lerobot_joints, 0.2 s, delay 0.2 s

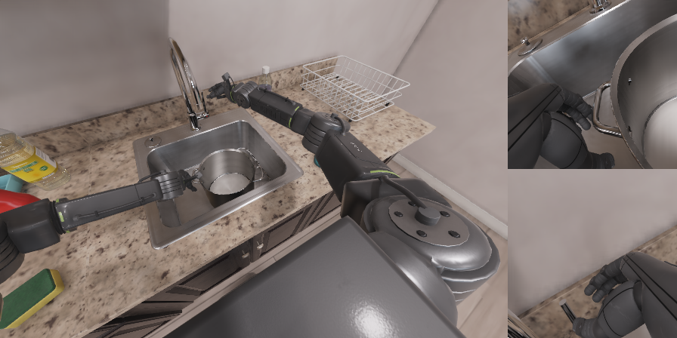R joints 69 35 -66 59 58 -18 88, 786 -214 319, 53 76 -38, 82 -58 0, 28, tips 12 19 104, 18 59 105, 4 60 106, -10 60 102, -23 62 92. L joints 81 21 -112 95 34 -55 111, 547 -7 120, 2 -26 -96, -100 -9 0, 38, tips 13 -14 104, 18 -64 105, 3 -65 105, -10 -65 102, -23 -67 92. Torso joints 754. Camera 121 -38 673, 53 -31 -79, -50 -87 0
{"right_j1.pos": 68.8, "right_j2.pos": 35.3, "right_j3.pos": -65.7, "right_j4.pos": 58.5, "right_j5.pos": 58.0, "right_j6.pos": -18.4, "right_j7.pos": 88.1, "right_grip.pos": 35, "right_thumb_x.pos": 12.3, "right_thumb_y.pos": 19.2, "right_thumb_z.pos": 104.2, "right_index_x.pos": 17.6, "right_index_y.pos": 59.4, "right_index_z.pos": 105.3, "right_middle_x.pos": 3.5, "right_middle_y.pos": 59.9, "right_middle_z.pos": 105.6, "right_ring_x.pos": -10.3, "right_ring_y.pos": 60.3, "right_ring_z.pos": 102.3, "right_little_x.pos": -23.0, "right_little_y.pos": 61.9, "right_little_z.pos": 91.6, "left_j1.pos": 80.9, "left_j2.pos": 21.2, "left_j3.pos": -111.7, "left_j4.pos": 95.3, "left_j5.pos": 34.1, "left_j6.pos": -55.5, "left_j7.pos": 110.8, "left_grip.pos": 47, "left_thumb_x.pos": 12.5, "left_thumb_y.pos": -14.3, "left_thumb_z.pos": 104.3, "left_index_x.pos": 17.8, "left_index_y.pos": -64.3, "left_index_z.pos": 105.1, "left_middle_x.pos": 3.3, "left_middle_y.pos": -64.8, "left_middle_z.pos": 104.9, "left_ring_x.pos": -10.4, "left_ring_y.pos": -65.1, "left_ring_z.pos": 102.2, "left_little_x.pos": -22.8, "left_little_y.pos": -66.7, "left_little_z.pos": 91.7, "t1.pos": 753.7}

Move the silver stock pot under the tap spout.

{"right_j1.pos": 68.8, "right_j2.pos": 35.3, "right_j3.pos": -65.7, "right_j4.pos": 58.5, "right_j5.pos": 58.1, "right_j6.pos": -18.3, "right_j7.pos": 88.0, "right_grip.pos": 35, "right_thumb_x.pos": 12.4, "right_thumb_y.pos": 19.0, "right_thumb_z.pos": 104.3, "right_index_x.pos": 17.5, "right_index_y.pos": 59.6, "right_index_z.pos": 105.3, "right_middle_x.pos": 3.6, "right_middle_y.pos": 60.0, "right_middle_z.pos": 105.6, "right_ring_x.pos": -10.4, "right_ring_y.pos": 60.3, "right_ring_z.pos": 102.3, "right_little_x.pos": -22.9, "right_little_y.pos": 62.2, "right_little_z.pos": 91.6, "left_j1.pos": 85.1, "left_j2.pos": 24.9, "left_j3.pos": -110.5, "left_j4.pos": 100.3, "left_j5.pos": 37.3, "left_j6.pos": -55.5, "left_j7.pos": 107.0, "left_grip.pos": 35, "left_thumb_x.pos": 12.9, "left_thumb_y.pos": -22.5, "left_thumb_z.pos": 103.2, "left_index_x.pos": 17.8, "left_index_y.pos": -59.3, "left_index_z.pos": 105.0, "left_middle_x.pos": 3.3, "left_middle_y.pos": -61.7, "left_middle_z.pos": 105.3, "left_ring_x.pos": -10.4, "left_ring_y.pos": -62.6, "left_ring_z.pos": 102.2, "left_little_x.pos": -22.7, "left_little_y.pos": -64.7, "left_little_z.pos": 91.8, "t1.pos": 753.8}
